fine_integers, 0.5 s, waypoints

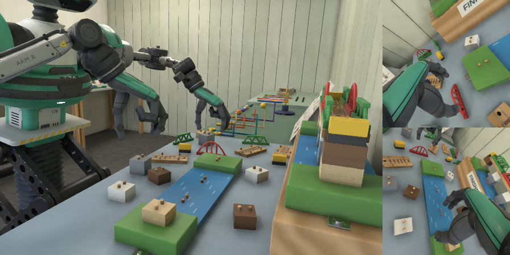R 430 -99 175, 1 0 -100, 60 80 0, 59, tips 15 10 124, 24 84 126, 6 83 125, -10 40 66, -21 39 60. L 465 278 112, 1 0 -100, -99 -11 -1, 65, tips 16 -6 124, 24 -87 125, 6 -87 125, -10 -40 66, -21 -39 59. Base. Camera 770 -601 331, -38 89 -23, 92 40 2
42964,-9945,17504,9828,29752,30,5880,1502,976,12439,2381,8380,12560,600,8332,12538,-964,4026,6595,-2121,3907,5996,46543,27850,11228,-23319,20923,-133,6514,1551,-642,12438,2366,-8653,12546,645,-8660,12527,-1004,-3991,6596,-2149,-3938,5932,0,0,0

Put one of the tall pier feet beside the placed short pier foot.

34408,3450,9857,1325,31296,19,5911,1516,956,12438,2381,8316,12562,600,8344,12537,-970,4075,6606,-2095,3942,5987,41277,39262,9720,-28435,13231,-189,6530,1556,-643,12439,2362,-8620,12540,643,-8678,12529,-1006,-3997,6583,-2137,-3939,5945,6,3,1
